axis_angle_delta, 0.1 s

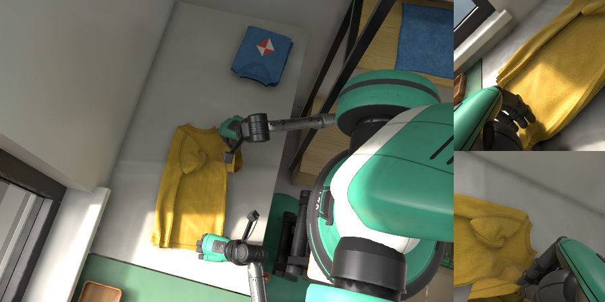R 321 -187 141, -17 8 -98, 87 -45 -19, 0, tips 14 41 125, 21 49 125, 4 51 126, -13 47 121, -28 49 110. L 305 100 17, 1 0 -100, -100 1 -1, 34, tips 15 -23 125, 21 -71 125, 4 -72 126, -13 -71 122, -27 -74 109. Base. Camera 247 195 1199, 8 -32 -94, -97 -24 0

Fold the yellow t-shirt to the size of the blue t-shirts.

right thumb: 0.9 4.5 -2.9; index: -0.4 -2.7 -1.5; middle: 0.1 -1.4 -0.8; ring: 0.0 0.1 0.0; little: 0.0 0.0 0.0
left position: 0.0 0.0 -0.3; rotation: -0.29 0.96 0.03 0.1; gripper: 3.4; thumb: 0.0 0.0 0.0; index: 0.0 0.0 0.0; middle: -0.1 0.0 0.0; ring: 0.0 0.0 0.0; little: 0.0 0.0 0.0
base: 0.0 0.0 0.0
